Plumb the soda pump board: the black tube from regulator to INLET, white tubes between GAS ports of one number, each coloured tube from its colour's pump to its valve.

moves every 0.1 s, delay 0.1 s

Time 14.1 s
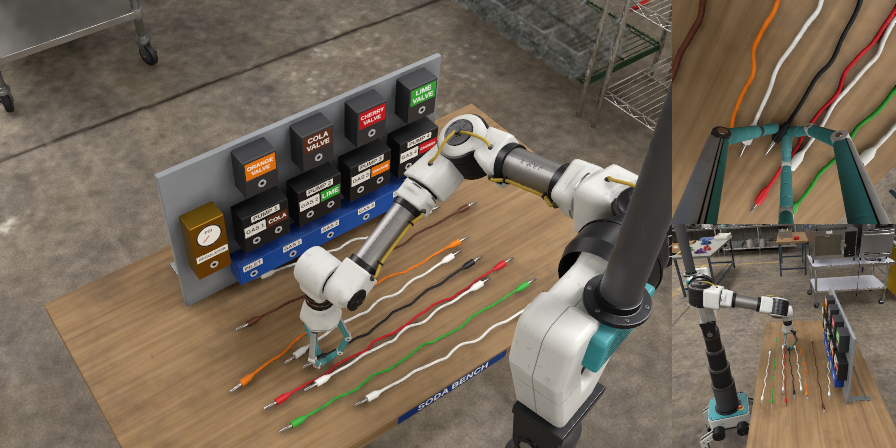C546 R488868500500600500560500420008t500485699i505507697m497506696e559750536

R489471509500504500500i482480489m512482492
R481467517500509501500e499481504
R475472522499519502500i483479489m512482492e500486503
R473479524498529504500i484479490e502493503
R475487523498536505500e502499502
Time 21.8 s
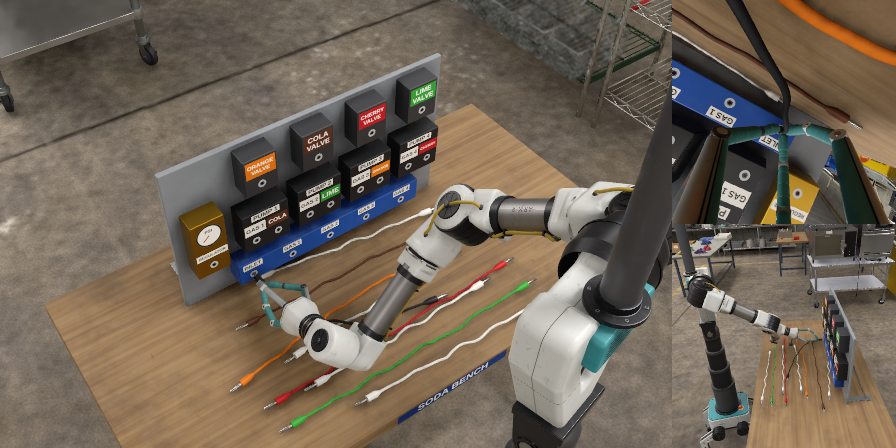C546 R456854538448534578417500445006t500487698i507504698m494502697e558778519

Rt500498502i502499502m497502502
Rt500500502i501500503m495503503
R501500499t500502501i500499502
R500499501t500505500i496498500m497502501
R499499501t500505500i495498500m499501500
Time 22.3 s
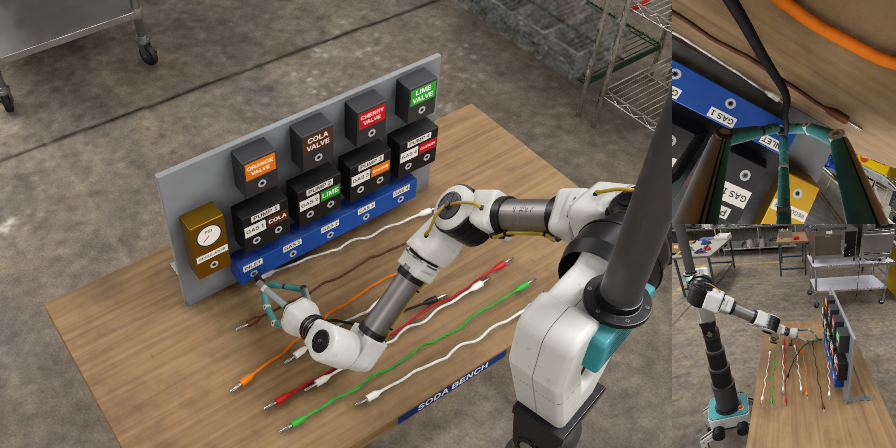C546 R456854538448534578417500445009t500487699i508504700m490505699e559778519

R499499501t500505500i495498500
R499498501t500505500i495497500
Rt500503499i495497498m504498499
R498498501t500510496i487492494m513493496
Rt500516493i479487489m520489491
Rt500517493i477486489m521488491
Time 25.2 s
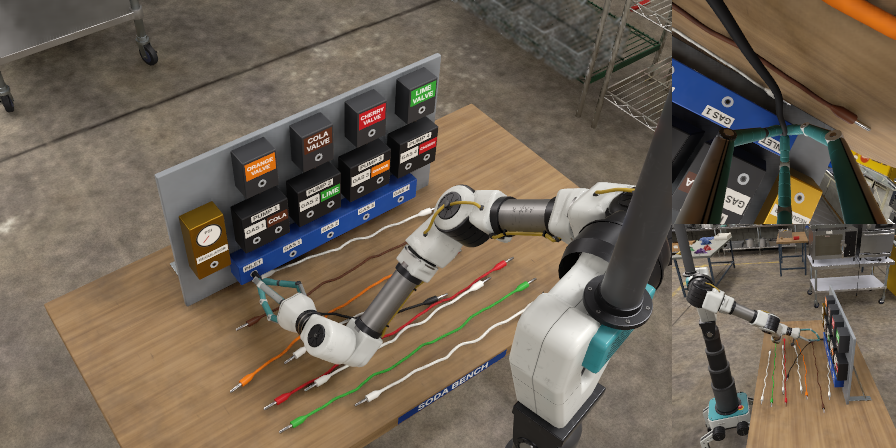C546 R454854541448534578417500444002t500492699i505503700m494505697e558778519

hold
hold
hold
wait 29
R499498503t500525489
Rt500515493i479488489m517489492
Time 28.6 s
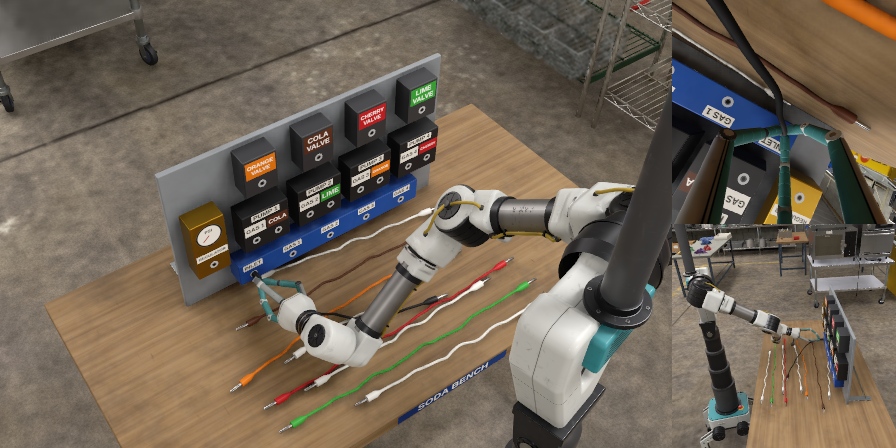C546 R454854541448534578417500444002t500492699i506503700m494505697e558778519

Rt500497499i500501497m498499499
R500497502t500484501i515509500m485507502e498496502
R505495495t500481501i518511500m482509503e499496503
R512493484t500486501i516510501m485508503e502496505
R521488470t500496500i506504500m495503500e505498507
R531483462498501500500t500501500i500501500e509499510
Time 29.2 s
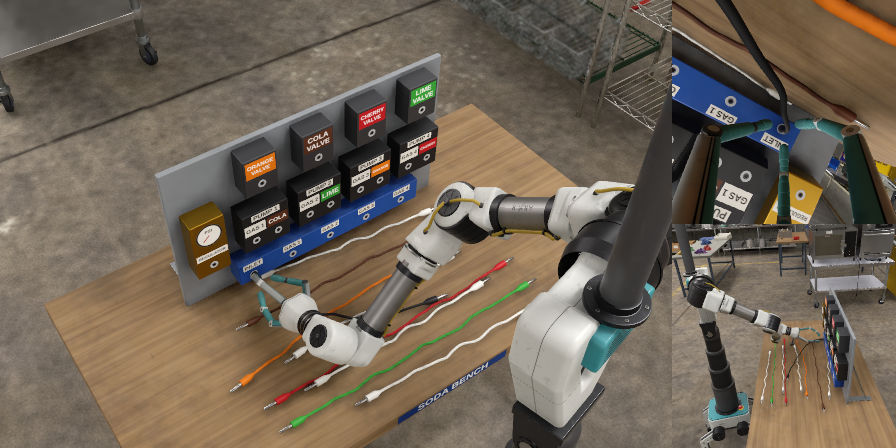C546 R456853539448534578417500445042t500473699i524514699m476514700e558777520

R545478459491504499500t500501500i498499500m501499500e518497520
R559475463483508498500e529496528
R569477476476512499500e542496536
R573481491471516502500e553498538
R570488503470521505500e558501535
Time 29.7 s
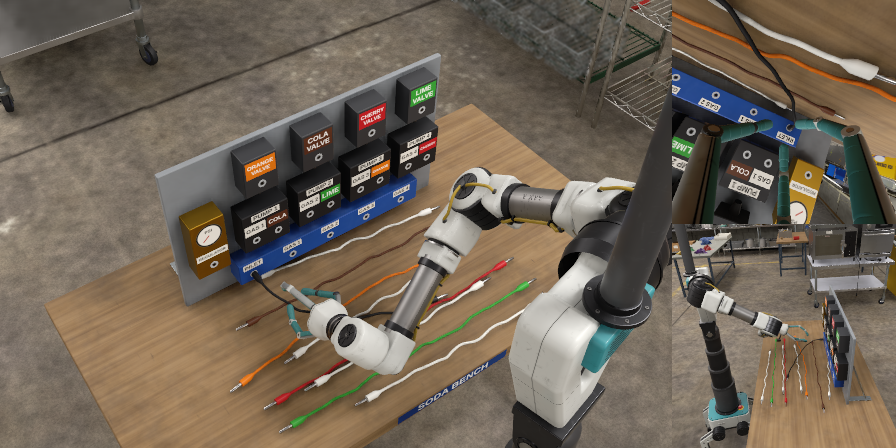C546 R476846525454549574413491452040t500474699i523513699m477513700e567776528

R565492510470525507500e558504529
R558494513472528507500e553506521
R552496513474530507500e549506516
R548497514476532506500e544506511
R545497514477533505500e540505509
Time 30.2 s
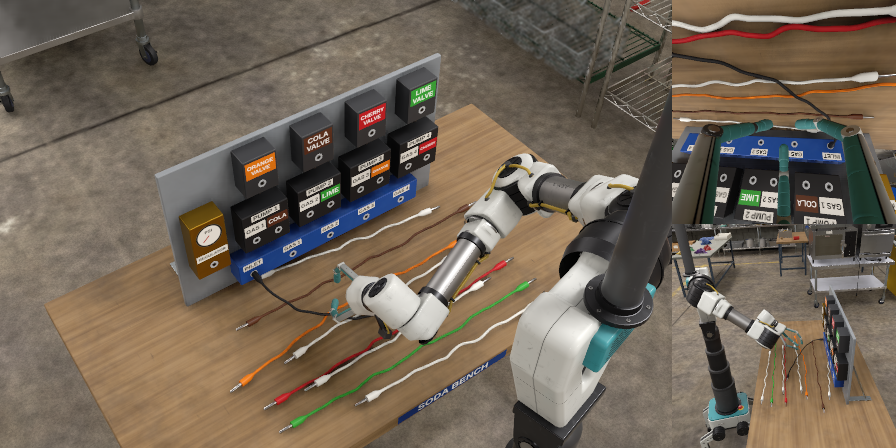C546 R501845528472573563405470492040t500474699i523513699m477513700e589777539

R543498514478533503500e538503508
R542498514478533502500e538501508
R542498514477533502500e539498508
R542499515476533501500
R544500516476532501500
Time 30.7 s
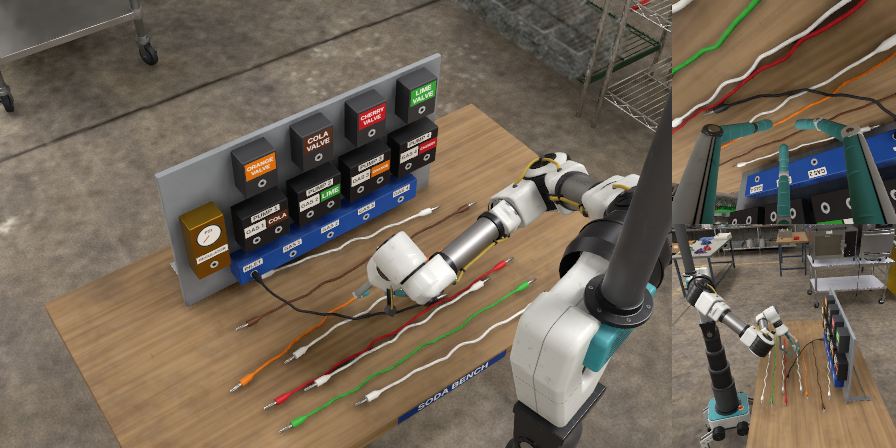C546 R520846533492589545415471544040t500474699i523513699m477513700e604779541

R546503517475532501500
R548507517474530502500
R550511518475528502500
R547518517478524503500
R541524514482519503500
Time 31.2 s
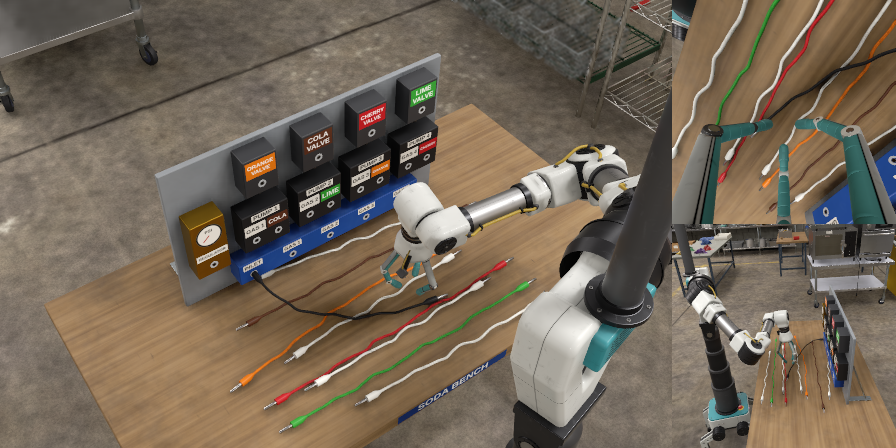C546 R539850537502599513442490581040t500474699i523513699m477513700e625775544

R528526509488513502500
R517524505
R508517501
Re505498500
hold
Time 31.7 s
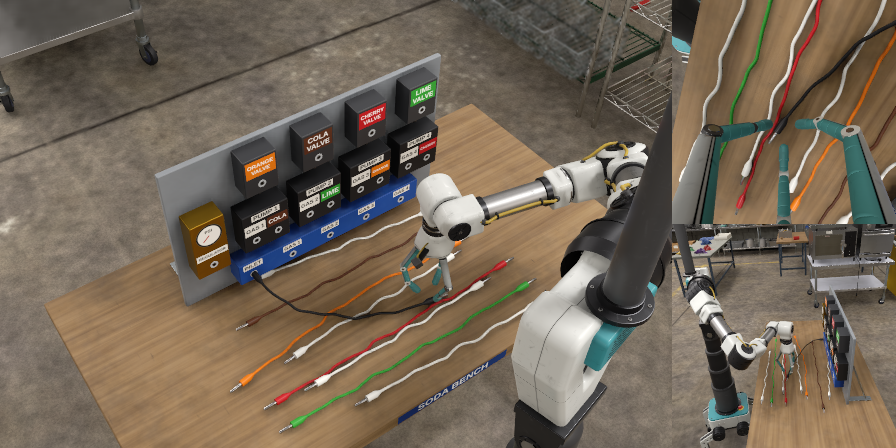C546 R548859539500600499454501589040t500474699i523513699m477513700e638773543

hold
hold
hold
R500499500500502500500t500505500i496498500m505497500
R501499502500505500500
R501502502t500505500i496498500m505497500
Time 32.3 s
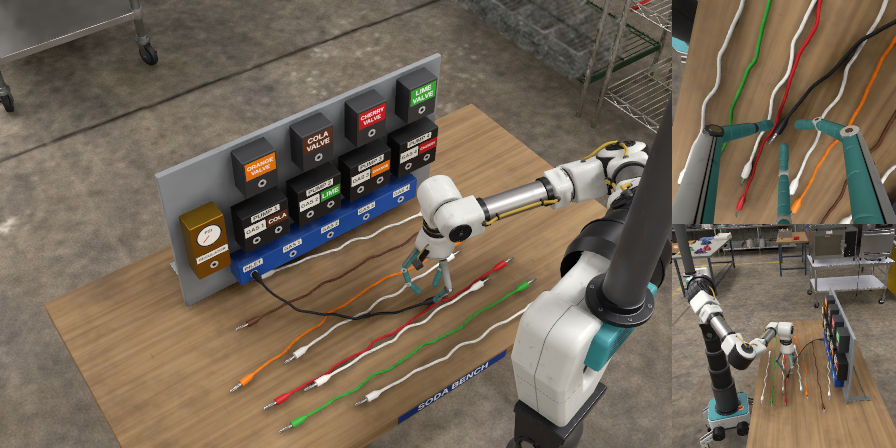C546 R549860539500600500455501589034t500477699i520512699m480511700e639772543

R501505501t500504500i496498500
R501510500t500506498i493496498m508496497
R500513499t500501500i499499500m501500500
R500514499i501500501
R499513500
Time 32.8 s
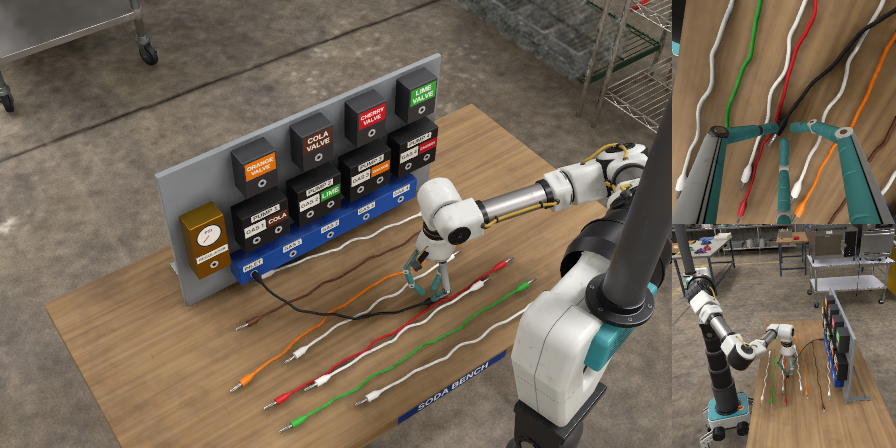C546 R549863540500600499458501591021t500482699i515509699m486508699e639773542

R497509506
R494505512
R491501517
R490500519
R492502513
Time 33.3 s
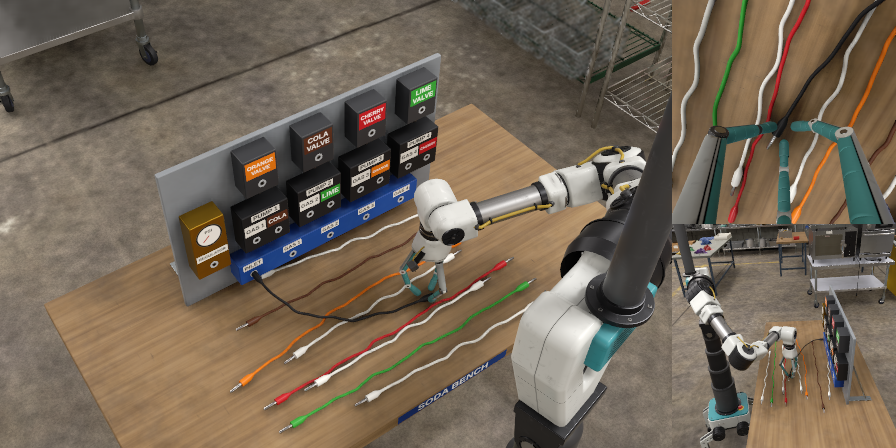C546 R547866544500600499458501591025t500481699i516509700m484509700e637775542

R496504507
R499504501
R501503498
R501502498
hold
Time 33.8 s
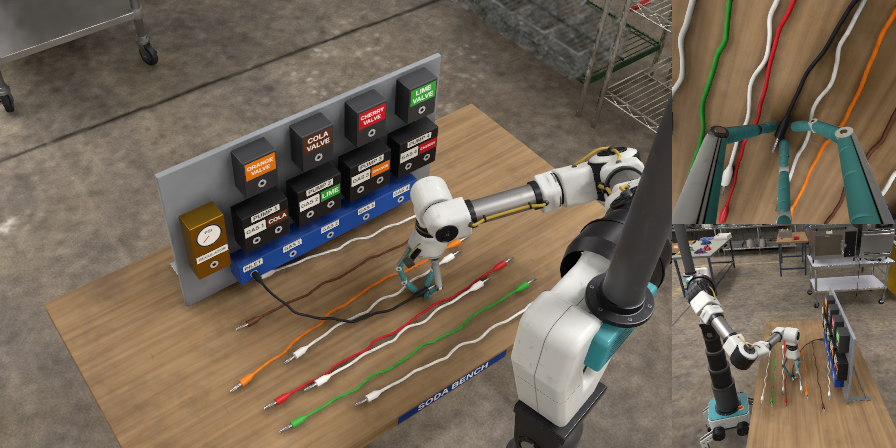C546 R546868547500600499458501591025t500481699i516509700m484509700e635775542

hold
Rt500502500i497498500m502498500
Rt500505500i495497500m504497500
hold
Rt500499500i495498500m505498500
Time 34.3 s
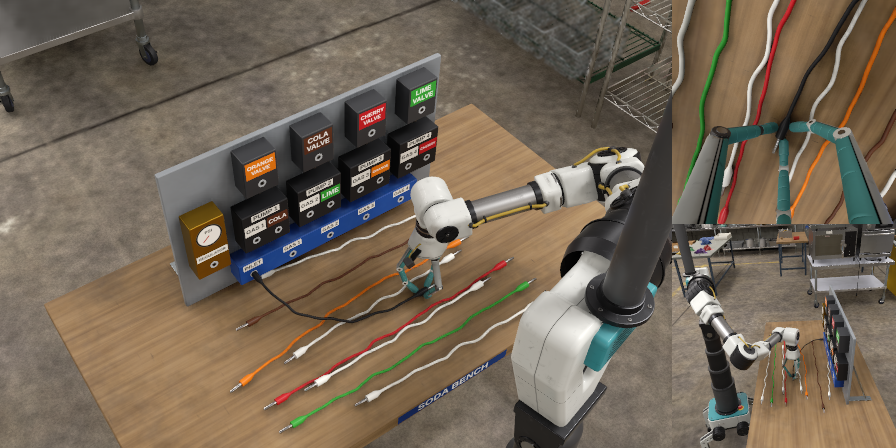C546 R546868547500600500458500591019t500484700i514508700m486508700e635775542

Rt500504498i495497498m505497498
Rt500515495i485491493m516491493
R500500498t500524491i476485488m525485488
Rt500526490i475483487m527482486
Rt500522491i484484491m519483490
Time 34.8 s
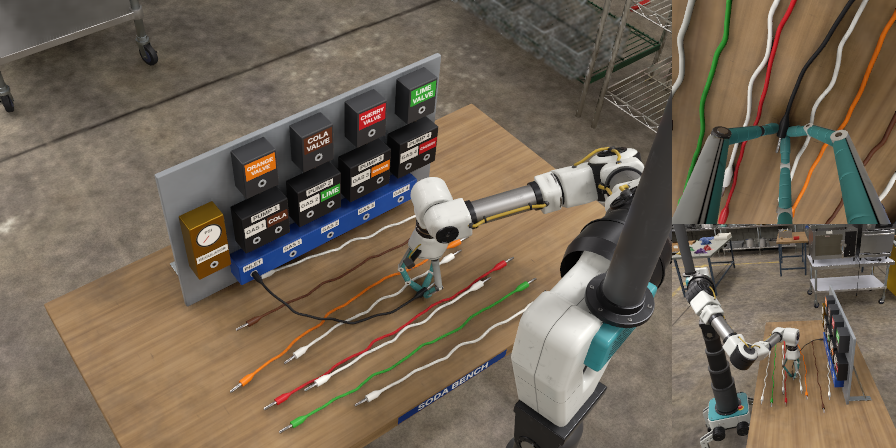C546 R546868547500600499458501591009t500486699i505507697m492507698e635775542

R500496499t500518494i491486495m513486493
R500492499i492485495
R500487499m513485493
R500483499i492485494
R500481499
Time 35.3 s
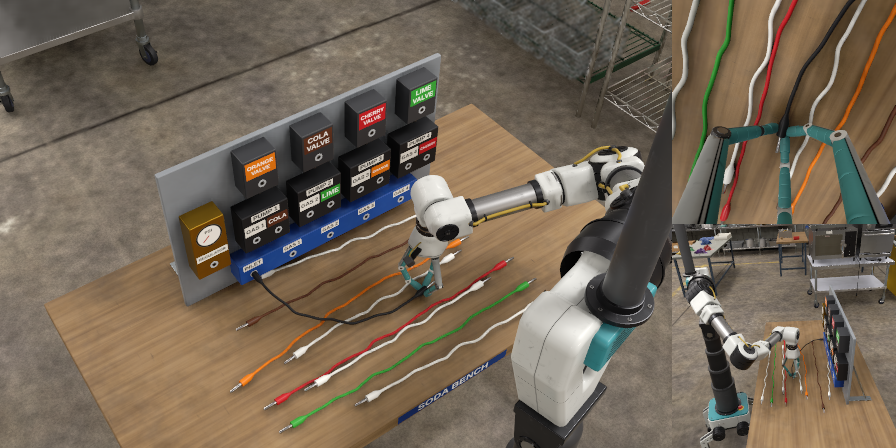C546 R546866547500600499458501591009t500485699i506506697m492506698e635775542

R500481499t500520493i492485495m512485494
R500486499
R500491498
Rt500521492i493484494m511485493
hold
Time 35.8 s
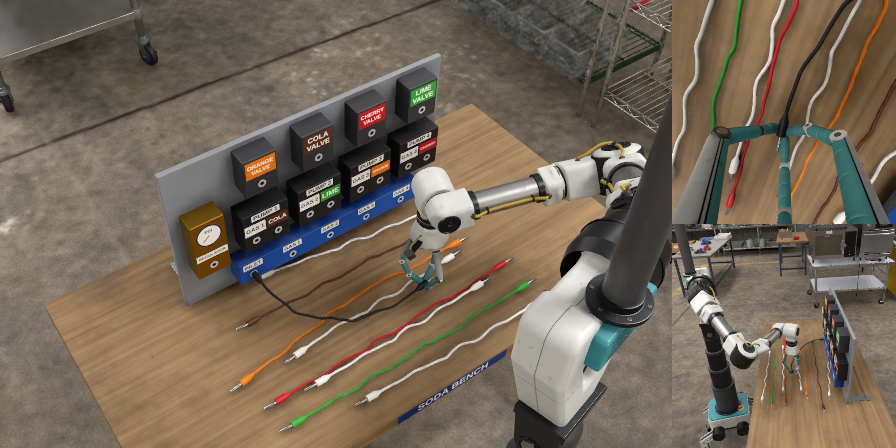C546 R546861547500600499458501591009t500485699i506506698m492506698e636773543

Rt500522492i494484495m510485494
hold
R499498498
R493493496t500521492i495484495m509484494
R484487493
R470482487501496500500e473501504
R456479482501490499500
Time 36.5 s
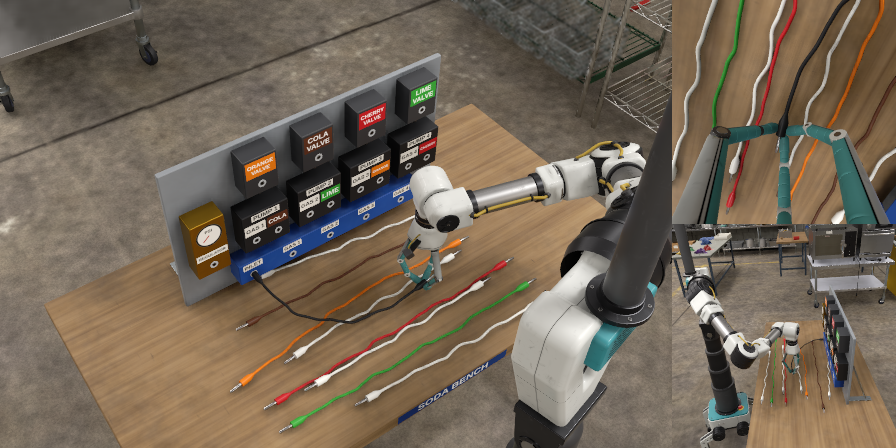C546 R544859546500600499458501591009t500484699i506505698m492505698e635773543

R442477476502481498500t500522492i496485496m508484494
R431475472502473497500
R427475469503466497500
R428476470504462497500
R432478471504460497500
